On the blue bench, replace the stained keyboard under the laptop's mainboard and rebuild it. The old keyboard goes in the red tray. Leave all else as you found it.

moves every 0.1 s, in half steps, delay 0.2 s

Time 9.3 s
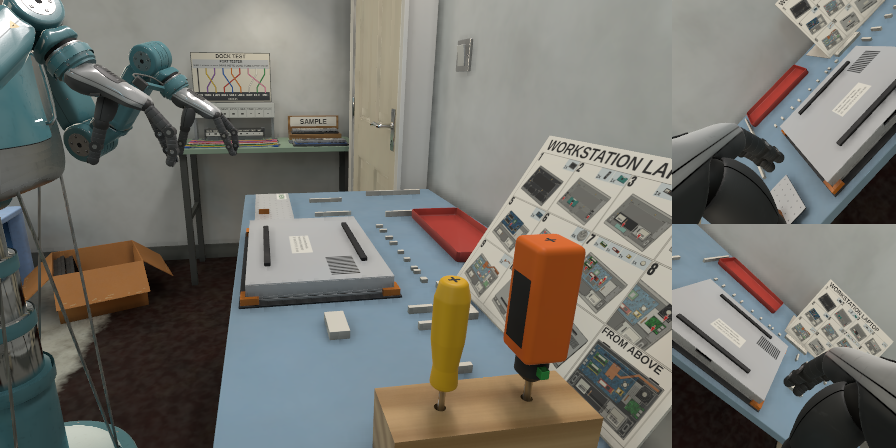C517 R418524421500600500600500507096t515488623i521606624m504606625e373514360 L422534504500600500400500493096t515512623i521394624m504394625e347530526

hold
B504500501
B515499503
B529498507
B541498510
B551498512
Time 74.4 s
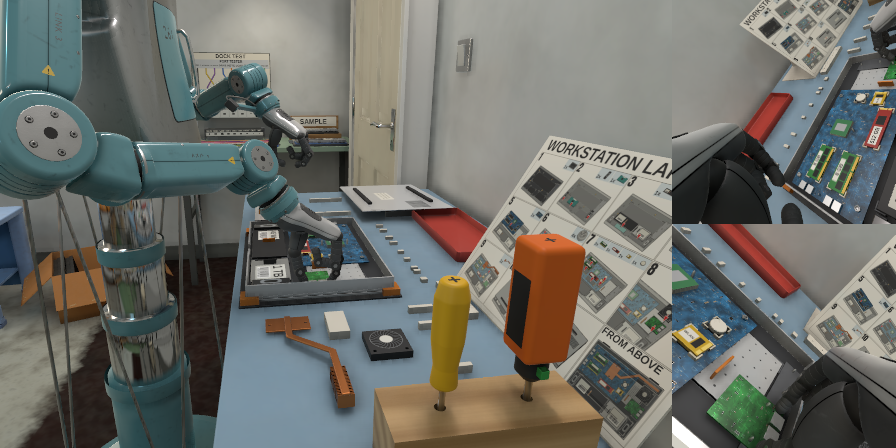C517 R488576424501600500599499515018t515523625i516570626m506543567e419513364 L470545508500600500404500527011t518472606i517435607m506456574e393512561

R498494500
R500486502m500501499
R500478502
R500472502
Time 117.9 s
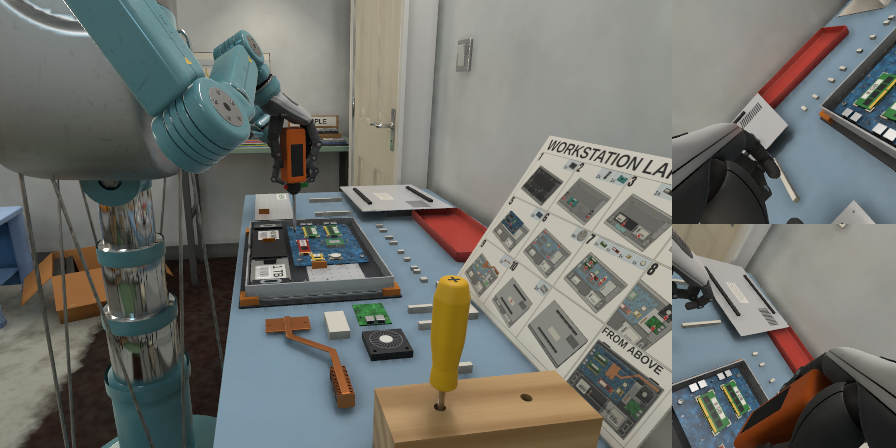C517 R474534478501600501586499551036t516520624i521571625m504571625e454510395 L469561535500600500400500492028t516483607i516423607m506456574e380507567

R487506573502486500500
R491512549502490500500
R494510526500494500500
R497504512
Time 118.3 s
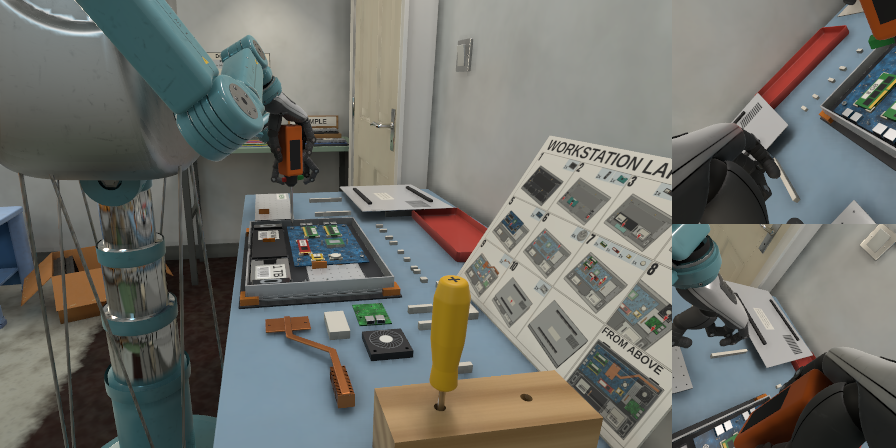C517 R471535495500600501580499560036t516520624i521571625m504571625e455509411 L469561535500600500400500492028t516483607i516423607m506456574e380507567

hold
R500500500502500500500
hold
R500498500
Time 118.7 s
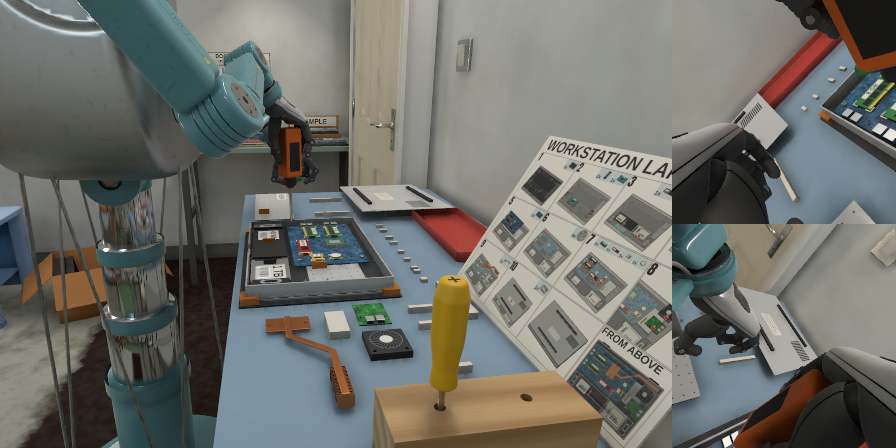C517 R470537500500600501577499563036t516520624i521571625m504571625e455509414 L469561535500600500400500492028t516483607i516423607m506456574e380507567

hold
R500500500t501529492i499480493
R502506500
R502512500500500498500
R502512500
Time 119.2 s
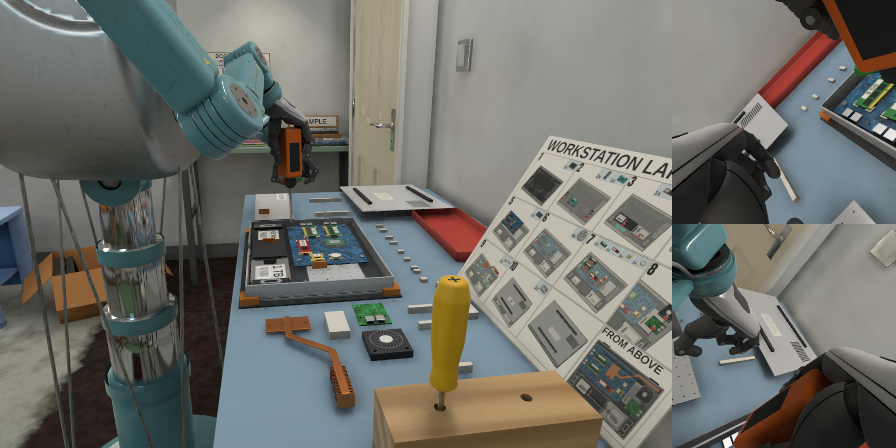C517 R470537501500600502577499563036t515520624i521571625m504571625e455509413 L469561535500600500400500492028t516483607i516423607m506456574e380507567

R500512500
R500514500
R498516498
hold
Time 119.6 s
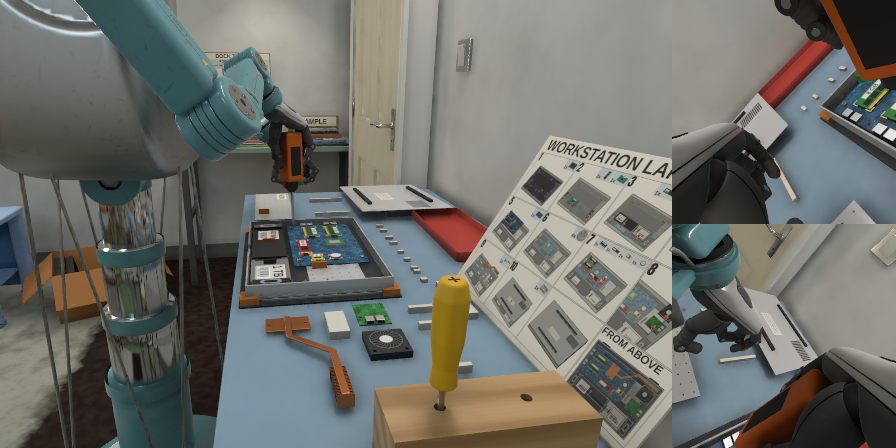C517 R470539501501600502577498563036t515520624i521570625m504571625e454509413 L469561535500600500400500492028t516483607i516423607m506456574e380507567

hold
hold
hold
hold
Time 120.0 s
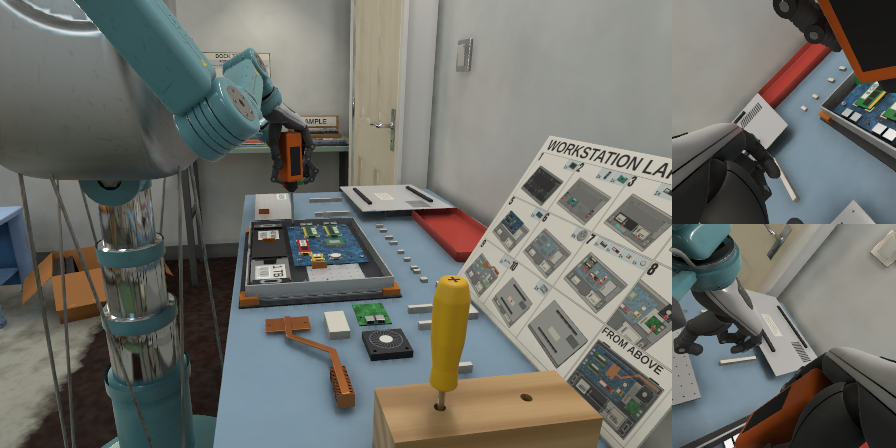C517 R470539501502600503577497564036t515520624i521570625m504571625e454510413 L469561535500600500400500492028t516483607i516423607m506456574e380507567

hold
hold
hold
R500516496
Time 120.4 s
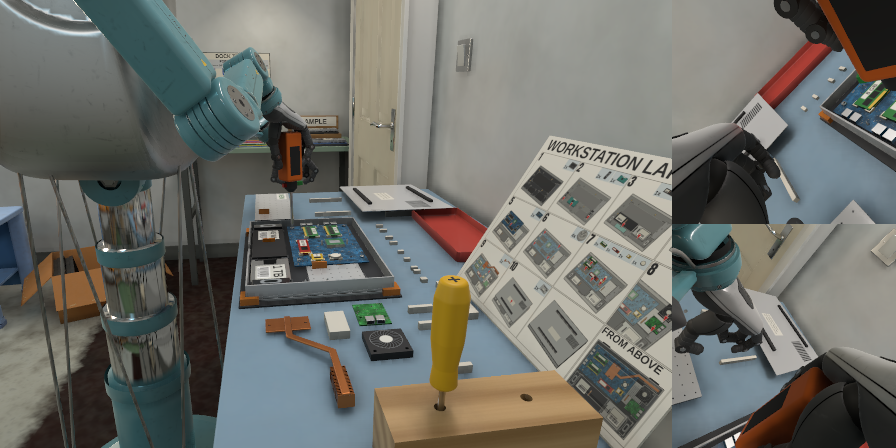C517 R470539501501600502577498564036t515520624i521570625m504571625e454510413 L469561535500600500400500492028t516483607i516423607m506456574e380507567

hold
hold
hold
hold
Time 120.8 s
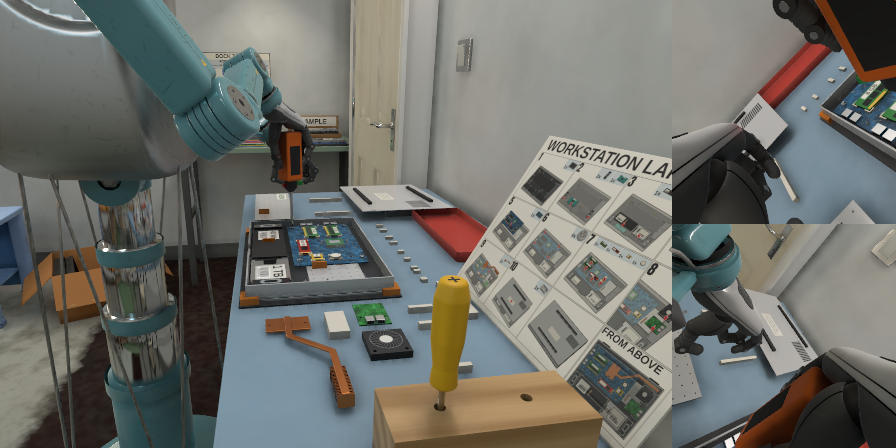C517 R470539501501600502577498564036t515520624i521570625m504571625e454510413 L469561535500600500400500492028t516483607i516423607m506456574e380507567

hold
Rt503529492
hold
hold
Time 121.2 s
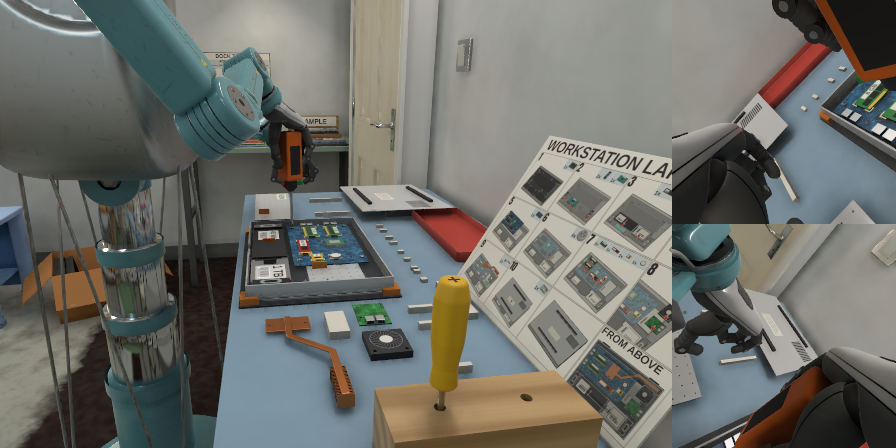C517 R470539501501600502577498564036t515520624i521570625m504571625e454510413 L469561535500600500400500492028t516483607i516423607m506456574e380507567

hold
hold
hold
hold
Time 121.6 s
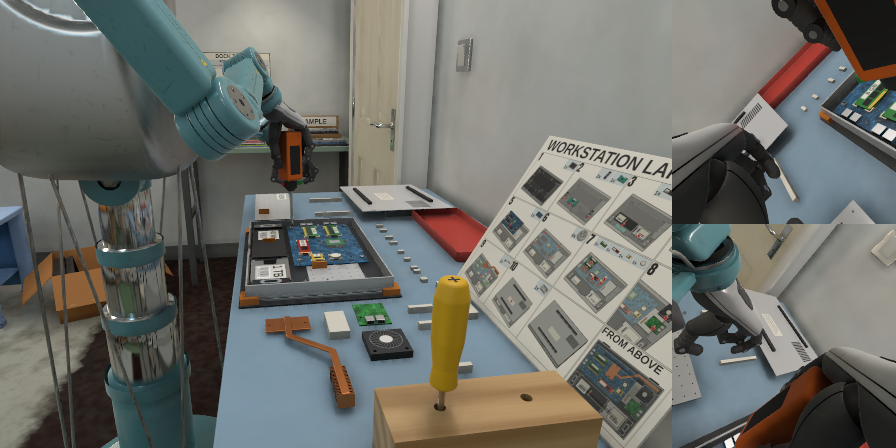C517 R470539501501600502577498564036t515520624i521570625m504571625e454509413 L469561535500600500400500492028t516483607i516423607m506456574e380507567

hold
R502510496i500481495
R502502496
R500502496
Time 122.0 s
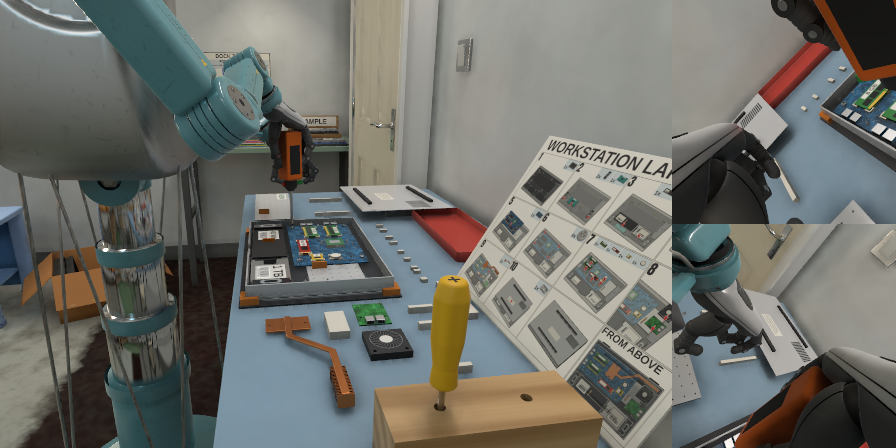C517 R470539501501600502577498564036t515520624i521570625m504571625e454509413 L469561535500600500400500492028t516483607i516423607m506456574e380507567

hold
R498498498
R500494500
R500488500
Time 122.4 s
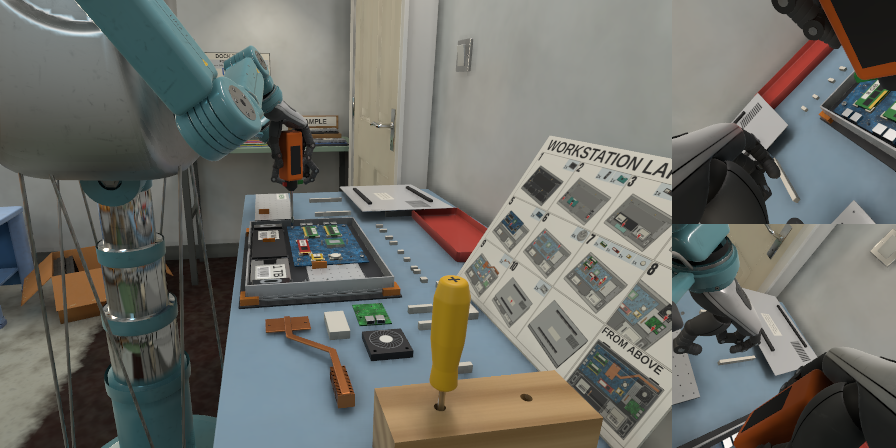C517 R470539501501600502577498563036t515520624i521571625m504571625e454509413 L469561535500600500400500492028t516483607i516423607m506456574e380507567

R500484500
R500488500
hold
hold
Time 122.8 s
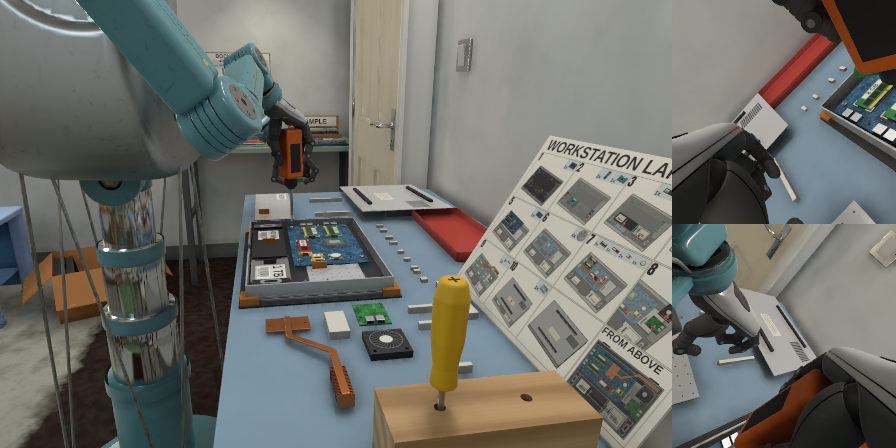C517 R470537500501600502577498563036t515520624i521571625m504571625e454509413 L469561535500600500400500492028t516483607i516423607m506456574e380507567

hold
R498504500
R498510502
R498514500
R500512500500502498500
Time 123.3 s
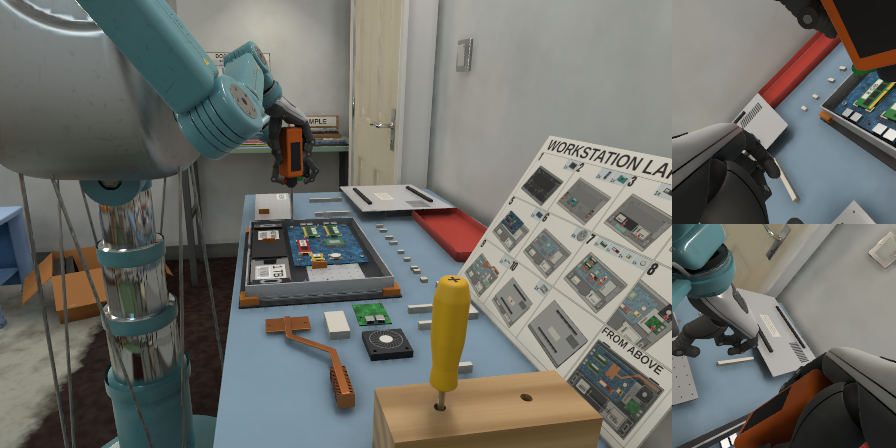C517 R470537501501600502577498563036t515520624i521571625m504571625e454509413 L469561535500600500400500492028t516483607i516423607m506456574e380507567

R500514500
R500516500
R500516498
hold
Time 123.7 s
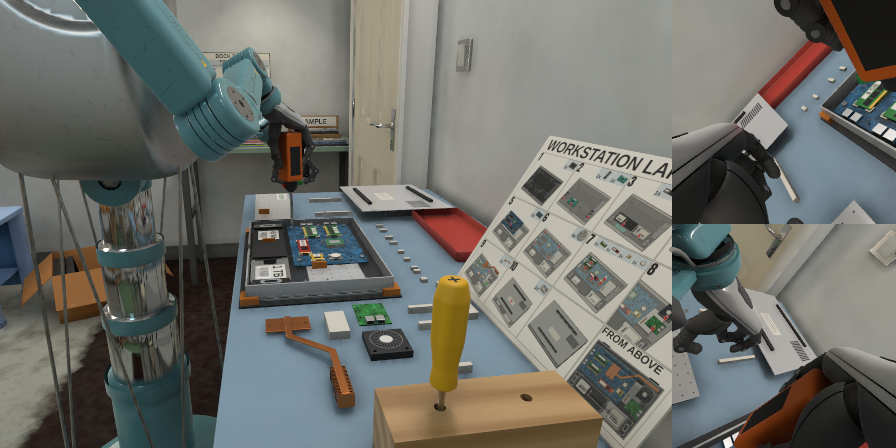C517 R470539501502600502578497563036t515520624i521570625m504571625e453510413 L469561535500600500400500492028t516483607i516423607m506456574e380507567

Rt504529492
hold
hold
hold
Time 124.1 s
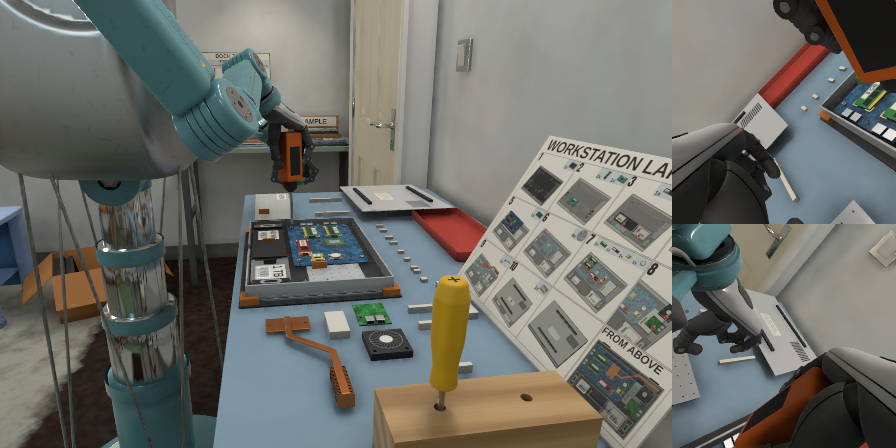C517 R470539501502600502578497563036t515520624i521570625m504571625e453510413 L469561535500600500400500492028t516483607i516423607m506456574e380507567

hold
hold
hold
hold
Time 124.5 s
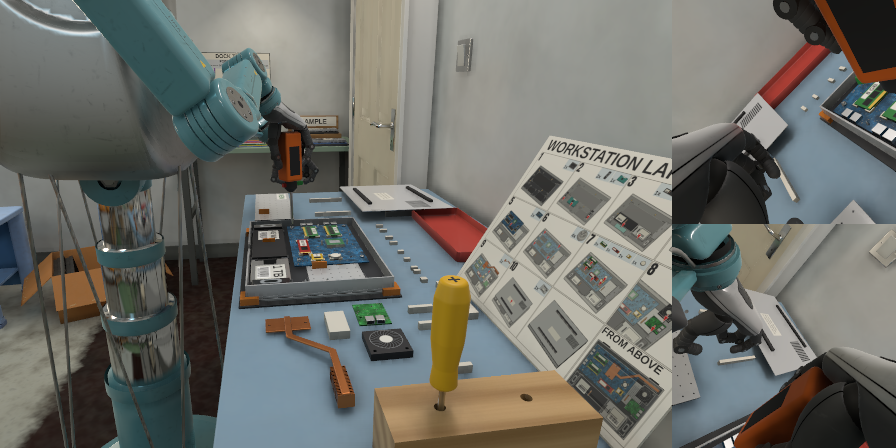C517 R470539501502600502578497563036t516520624i521571625m504571625e453510413 L469561535500600500400500492028t516483607i516423607m506456574e380507567

hold
hold
hold
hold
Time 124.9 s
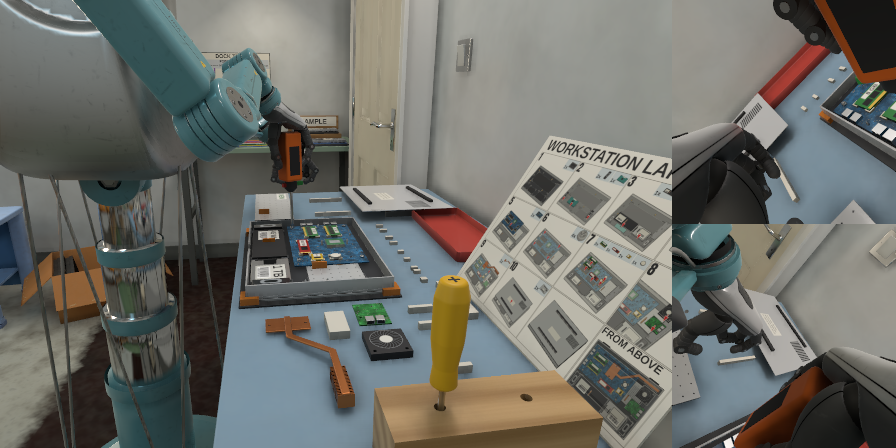C517 R470539501502600502578497563036t516520624i521571625m504571625e453510413 L469561535500600500400500492028t516483607i516423607m506456574e380507567

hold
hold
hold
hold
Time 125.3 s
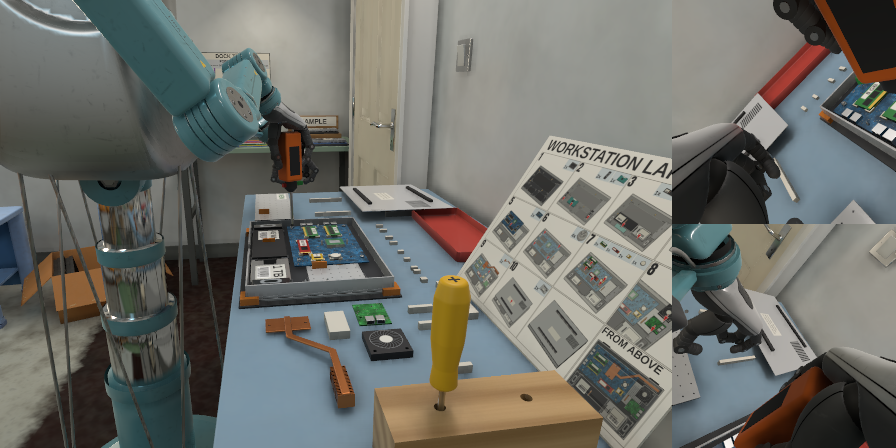C517 R470539501502600502578497563036t516520624i521571625m504571625e453510413 L469561535500600500400500492028t516483607i516423607m506456574e380507567

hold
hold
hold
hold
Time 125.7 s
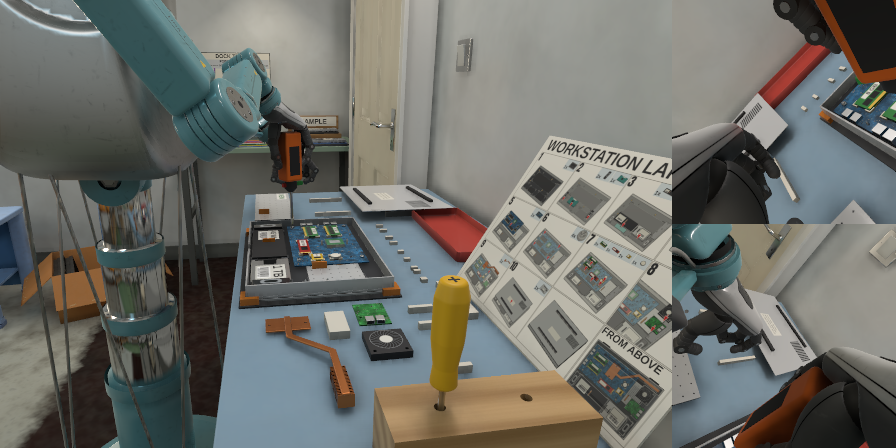C517 R470539501502600502578497563036t516520624i521571625m504571625e453510413 L469561535500600500400500492028t516483607i516423607m506456574e380507567

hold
R500506498
R500500496
R502500498
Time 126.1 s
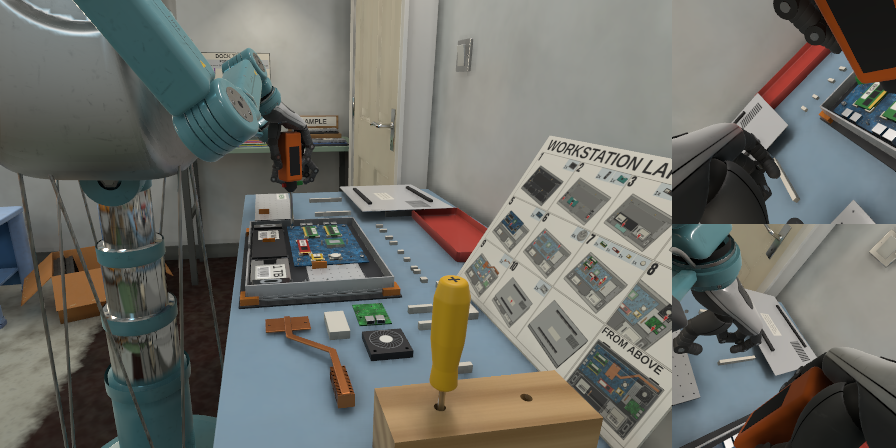C517 R470539501502600502578497563036t516520624i521571625m504571625e453510413 L469561535500600500400500492028t516483607i516423607m506456574e380507567

R502500498
R500498500
R500494500
R500492500
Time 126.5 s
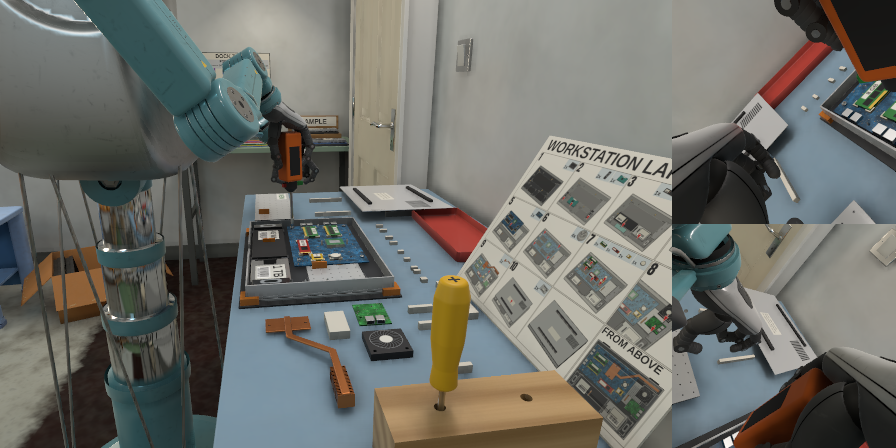C517 R470539501502600502578498563036t516520624i521571625m504571625e453510413 L469561535500600500400500492028t516483607i516423607m506456574e380507567

R500490500
R500488500e510492503
R500486500
R500490500
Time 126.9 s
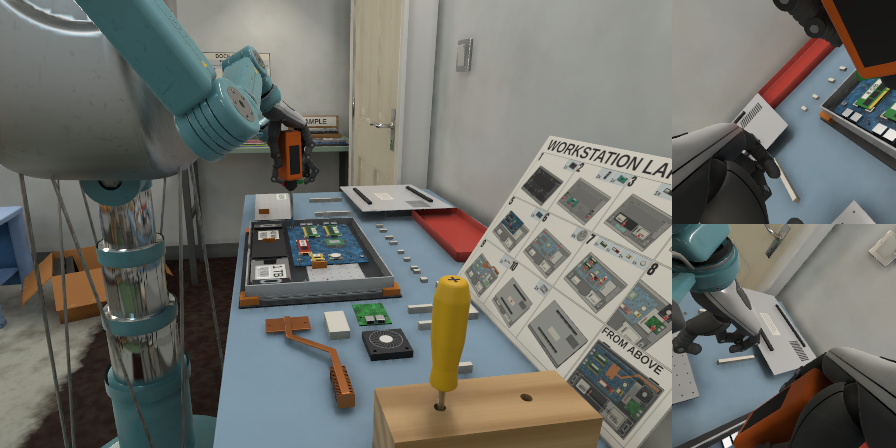C517 R470538501502600502578497563036t516520624i521571625m504571625e453510413 L469561535500600500400500492028t516483607i516423607m506456574e380507567

hold
hold
hold
R500504502500498502500
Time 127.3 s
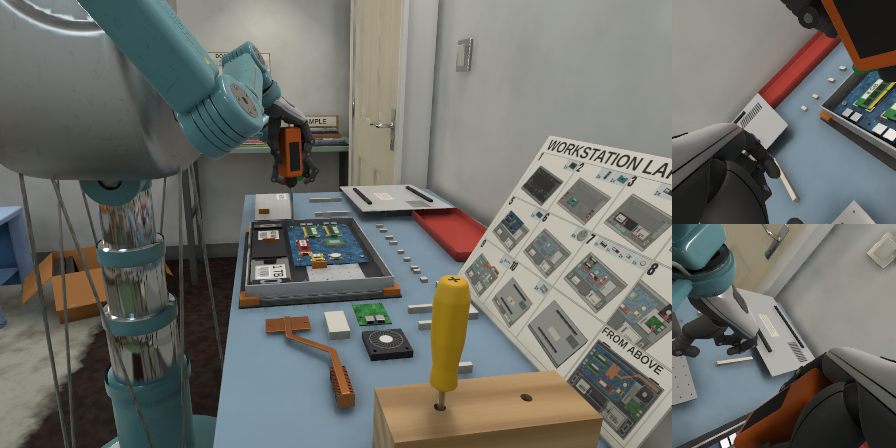C517 R470537501502600502578497563036t516520624i521571625m504571625e455509414 L469561535500600500400500492028t516483607i516423607m506456574e380507567

R500510502
R500514500
R498514498
R498514500
R498516500
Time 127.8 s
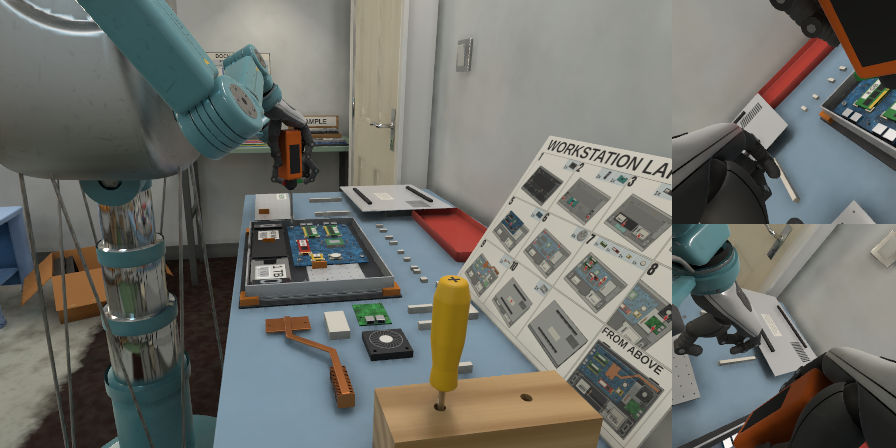C517 R470538501501600502577498564036t516520624i521571625m504571625e454509413 L469561535500600500400500492028t516483607i516423607m506456574e380507567

R500516498
hold
hold
hold
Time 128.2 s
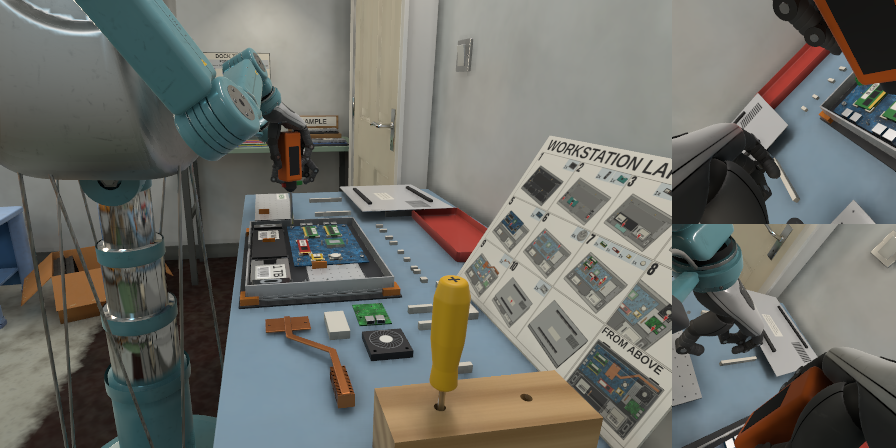C517 R470539501502600502577497564036t516520624i521571625m504571625e454510413 L469561535500600500400500492028t516483607i516423607m506456574e380507567

Rt501529492i499480494
hold
hold
hold
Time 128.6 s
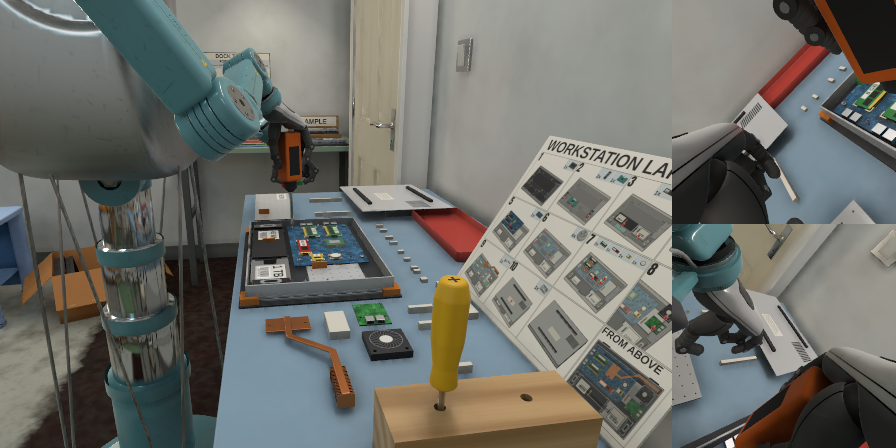C517 R470539501501600502577497564036t516520624i521571625m504571625e454510413 L469561535500600500400500492028t516483607i516423607m506456574e380507567

hold
hold
hold
hold
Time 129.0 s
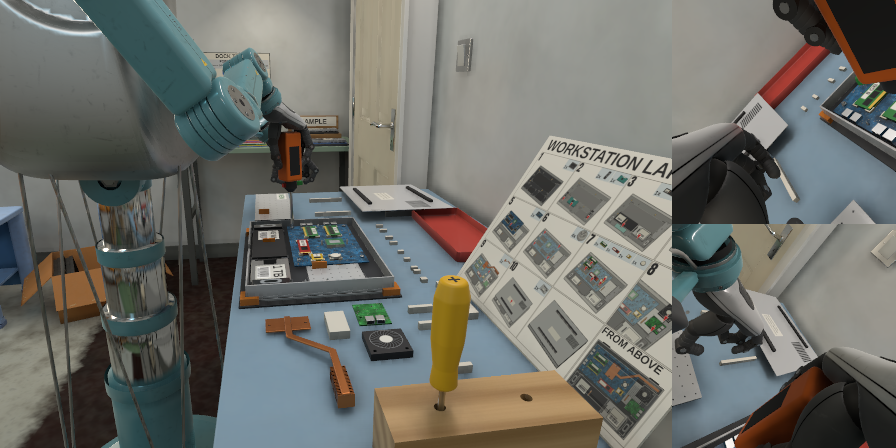C517 R470539501501600502577497564036t516520624i521570625m504571625e454510413 L469561535500600500400500492028t516483607i516423607m506456574e380507567

hold
hold
hold
hold
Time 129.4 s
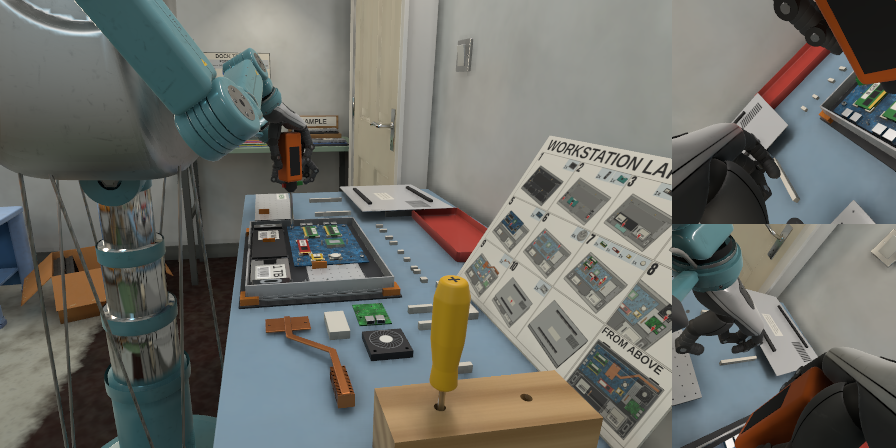C517 R470540501501600502577498564036t515520624i521570625m504571625e454510413 L469561535500600500400500492028t516483607i516423607m506456574e380507567

hold
hold
hold
hold
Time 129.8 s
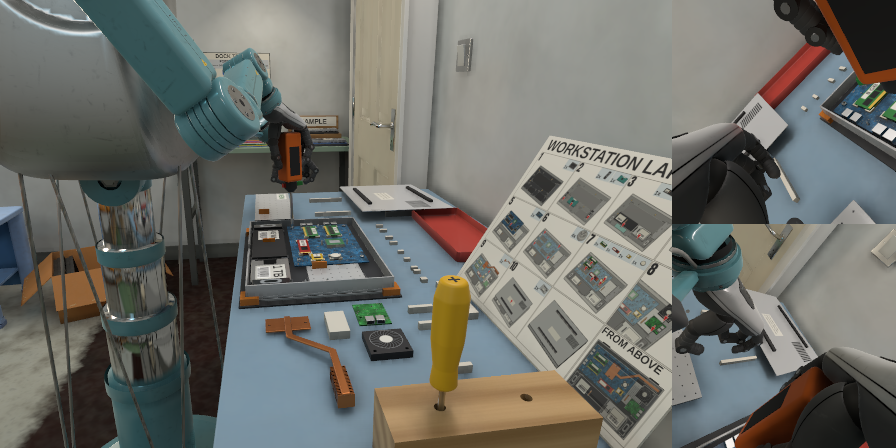C517 R470540501501600502577498564036t515520624i521570625m504571625e454510413 L469561535500600500400500492028t516483607i516423607m506456574e380507567

hold
R500506496
R500500496
R500500498
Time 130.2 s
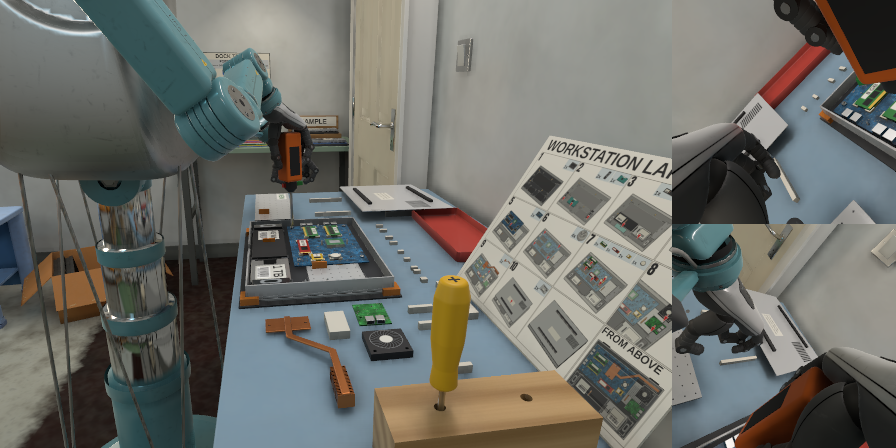C517 R470540501501600502577498564036t515520624i521570625m504571625e454510413 L469561535500600500400500492028t516483607i516423607m506456574e380507567

R500500500
R500498500
R500494500
R500492500
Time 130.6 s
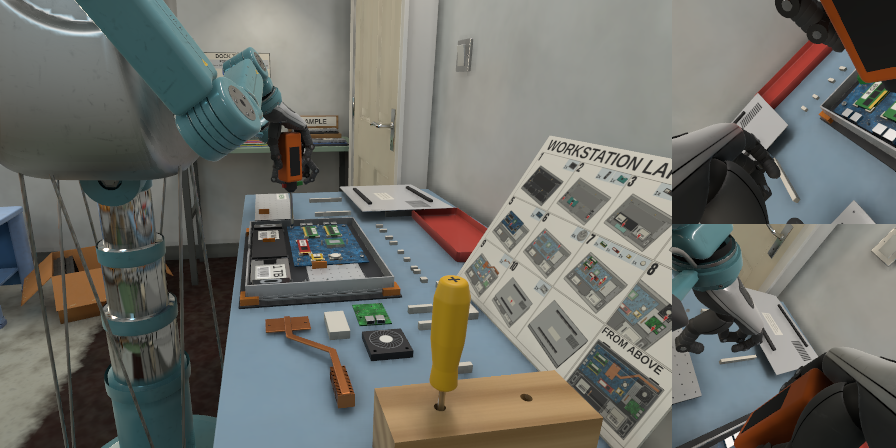C517 R470539501501600502577498563036t515520624i521571625m504571625e454510413 L469561535500600500400500492028t516483607i516423607m506456574e380507567

R500490500
R500486500
R502484500t503529492
R502488500
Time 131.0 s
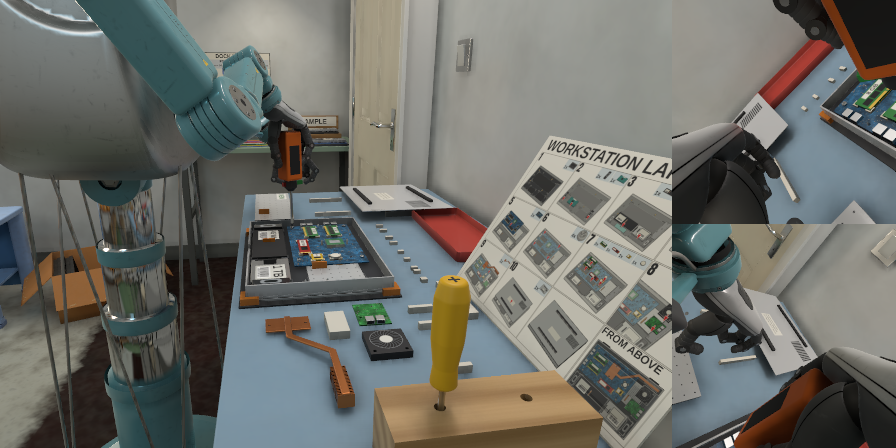C517 R470538501501600502577498563036t515520624i521570625m504571625e454509413 L469561535500600500400500492028t516483607i516423607m506456574e380507567

hold
hold
hold
R500504498
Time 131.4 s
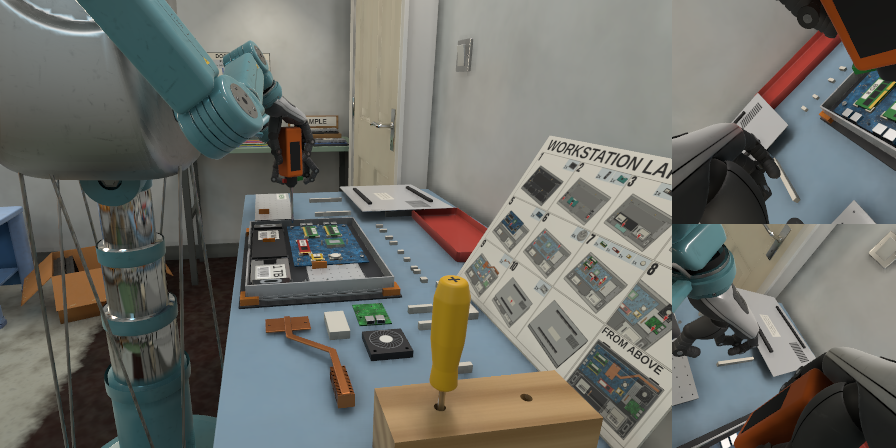C517 R470536501501600502577498563036t515520624i521571625m504571625e454509414 L469561535500600500400500492028t516483607i516423607m506456574e380507567

R502512498
R502514498502500500500
R500514498
R500516498
R500516500
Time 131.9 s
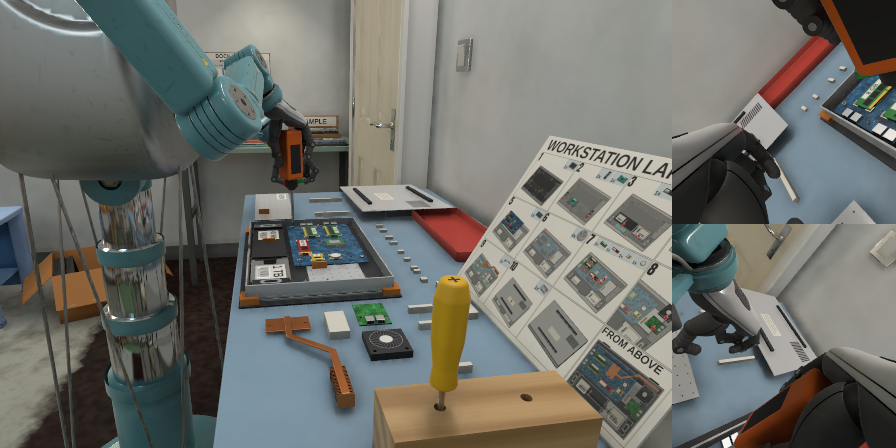C517 R470538501501600502577498564036t515520624i521571625m504571625e454509413 L469561535500600500400500492028t516483607i516423607m506456574e380507567

R500516498
hold
hold
hold
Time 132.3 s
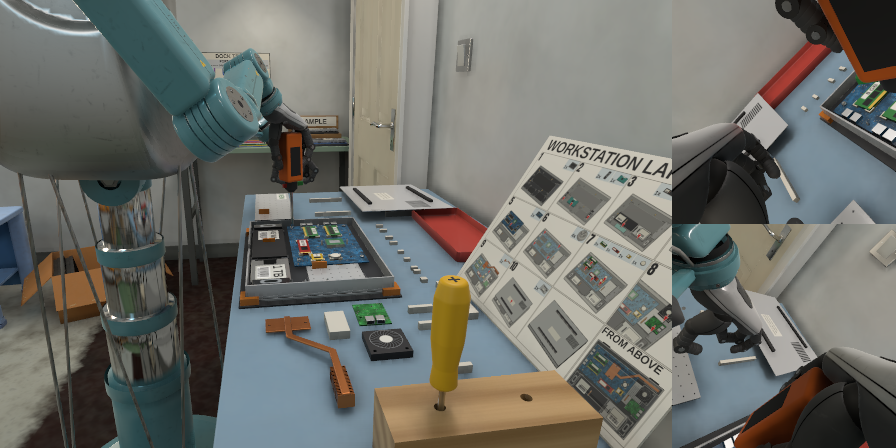C517 R470540501501600503577497564036t515520624i521570625m504571625e453510412 L469561535500600500400500492028t516483607i516423607m506456574e380507567

hold
hold
hold
hold
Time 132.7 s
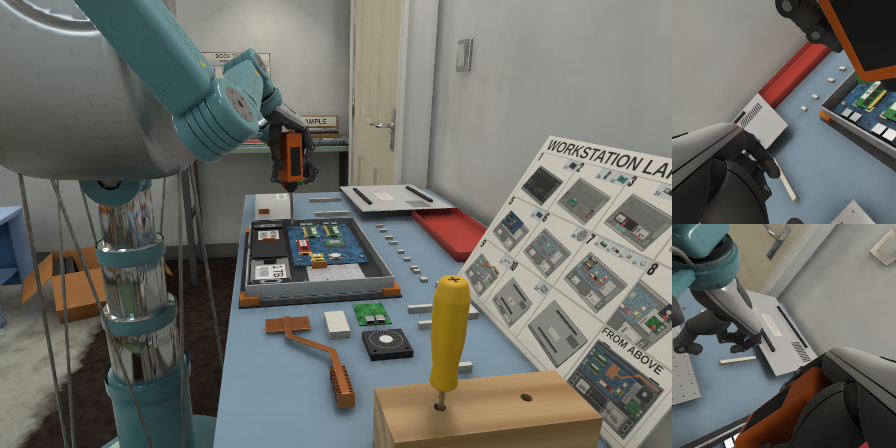C517 R470540501501600503577497564036t515520624i521570625m504571625e453510412 L469561535500600500400500492028t516483607i516423607m506456574e380507567

hold
hold
hold
hold
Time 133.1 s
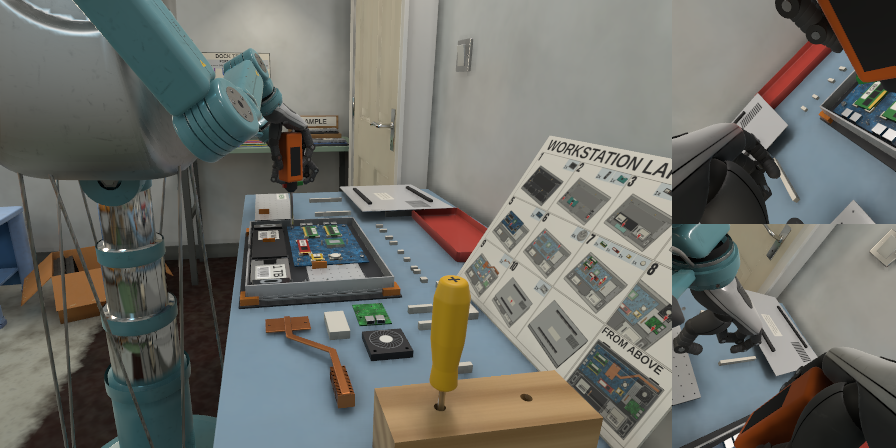C517 R470540501501600503577497564036t515520624i521570625m504571625e453510412 L469561535500600500400500492028t516483607i516423607m506456574e380507567

hold
hold
hold
hold
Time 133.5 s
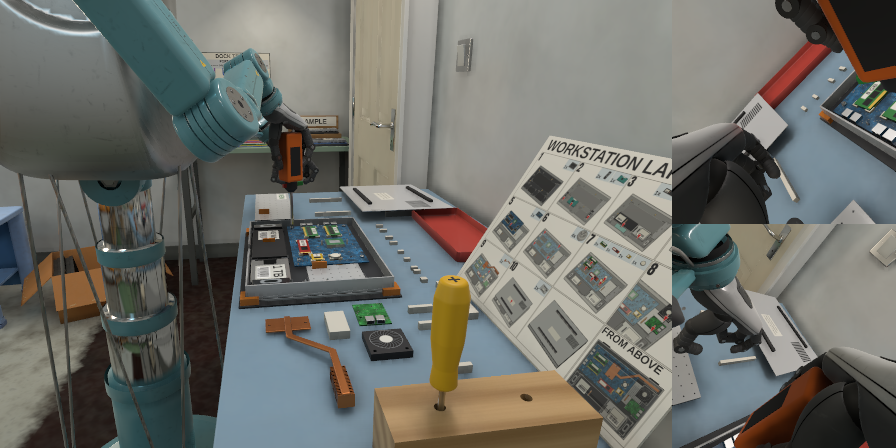C517 R470540501501600503577497564036t515520624i521570625m504571625e453510412 L469561535500600500400500492028t516483607i516423607m506456574e380507567

hold
hold
hold
R500508498
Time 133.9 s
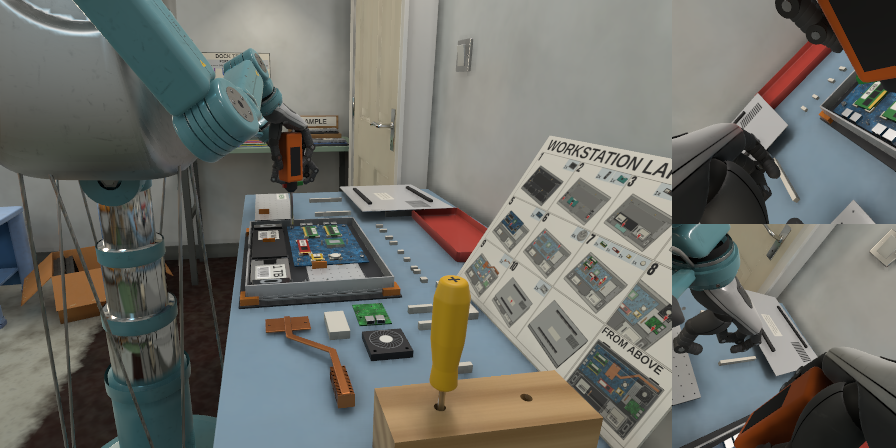C517 R470540501501600503577497564036t515520624i521570625m504571625e453510412 L469561535500600500400500492028t516483607i516423607m506456574e380507567

R500500498
R502500498
hold
R500498498t504529492i498480494
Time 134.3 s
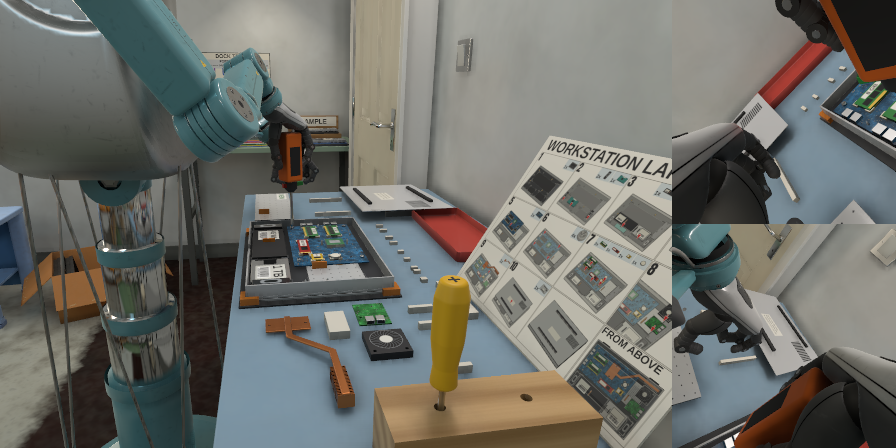C517 R470539501501600503577498563036t515520624i521571625m504571625e453510412 L469561535500600500400500492028t516483607i516423607m506456574e380507567

R500496500
R500492500
R500490500
R500486500
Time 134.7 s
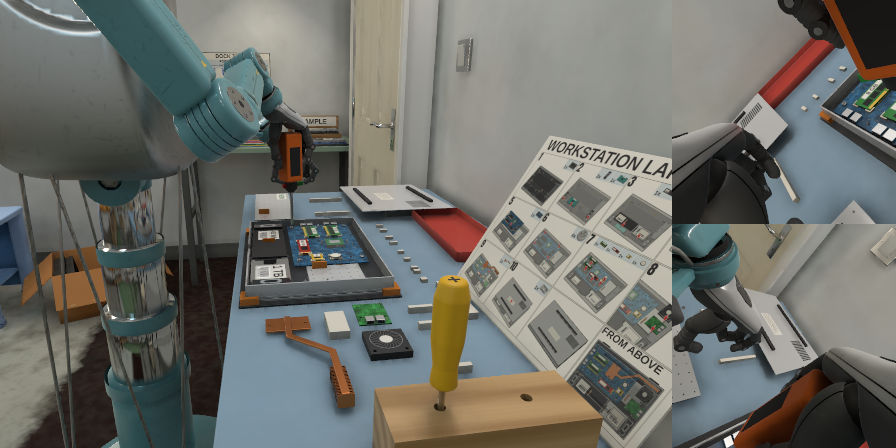C517 R470539500501600502577498563036t517520624i520571625m504570625e453510412 L469561535500600500400500492028t516483607i516423607m506456574e380507567

R500484502
R500488502
Rt501529492i501480494m501491497
hold
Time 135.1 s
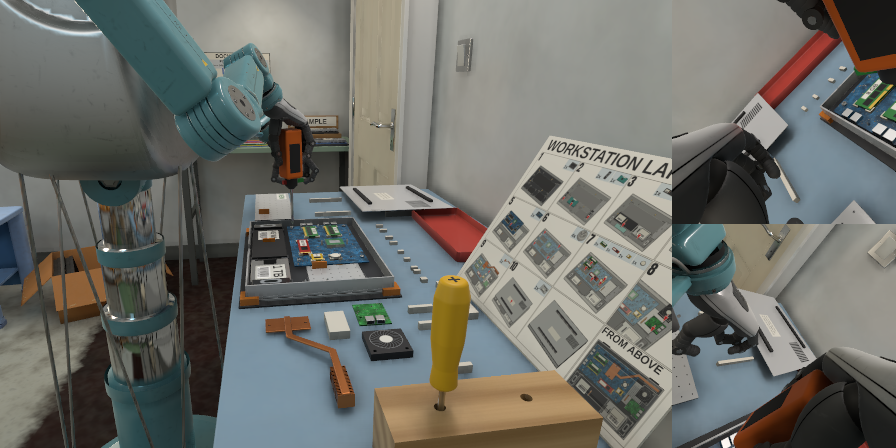C517 R470537500501600503577497563036t517520624i519571625m504570625e454509413 L469561535500600500400500492028t516483607i516423607m506456574e380507567

hold
R520498503
R546498507498502500500e522484505
R571498513e529476510
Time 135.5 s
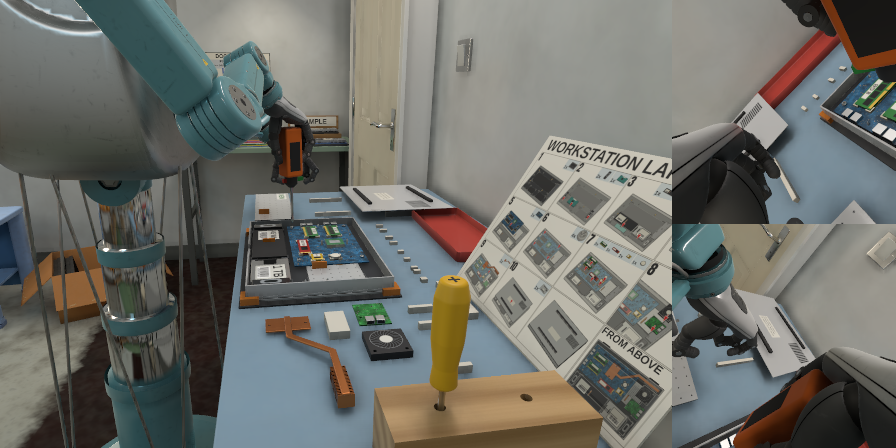C517 R470537500501600503577497563036t517520624i520571625m505570625e454509413 L469561535500600500400500492028t516483607i516423607m506456574e380507567

R587498516500504500500e531472514
R593498516500504500500t500529492
R589496516500504498500
R571496513
